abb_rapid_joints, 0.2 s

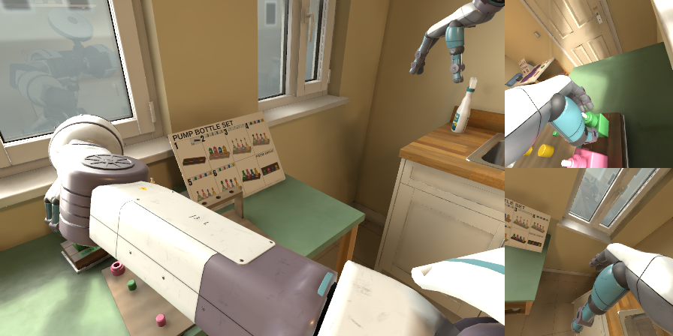R joints 127 53 -54 104 -105 105 -136, 707 -281 1319, 0 0 -100, 100 0 0, 119, tips 21 -14 152, 30 130 154, 6 130 155. L joints 127 45 -111 36 81 -115 137, 760 725 969, -5 1 -100, 89 -45 -5, 44, tips 21 -26 153, 33 -90 154, 9 -90 154. Torso joints 396. Base. Camera 36 400 1455, 86 -21 -46, -24 -97 -2
T_ROB_R: MoveAbsJ [127.4,52.6,-53.8,104.1,-104.8,105.3,-136.2], vmax, fine, tool0;
T_ROB_R: g_MoveTo 119.0;
T_ROB_R: Set_thumb [21.3,-13.6,151.9];
T_ROB_R: Set_index [30.0,129.6,153.6];
T_ROB_R: Set_middle [5.7,130.3,154.5];
T_ROB_L: MoveAbsJ [126.6,45.5,-111.5,35.6,81.0,-114.8,137.2], vmax, fine, tool0;
T_ROB_L: g_MoveTo 43.6;
T_ROB_L: Set_thumb [20.9,-25.8,153.2];
T_ROB_L: Set_index [33.5,-89.9,154.4];
T_ROB_L: Set_middle [9.1,-89.8,154.2];
Set_torso [395.5];
Set_base [0.0,0.0,0.0];

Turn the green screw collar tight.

T_ROB_R: MoveAbsJ [127.3,52.6,-53.8,104.2,-104.8,105.2,-136.1], vmax, fine, tool0;
T_ROB_L: MoveAbsJ [126.6,44.4,-113.0,33.6,82.6,-115.0,137.5], vmax, fine, tool0;
T_ROB_L: Set_thumb [21.0,-25.9,153.2];
T_ROB_L: Set_index [34.0,-90.0,154.4];
T_ROB_L: Set_middle [9.1,-90.1,154.2];
Set_torso [396.4];
Set_base [0.0,0.1,0.0];
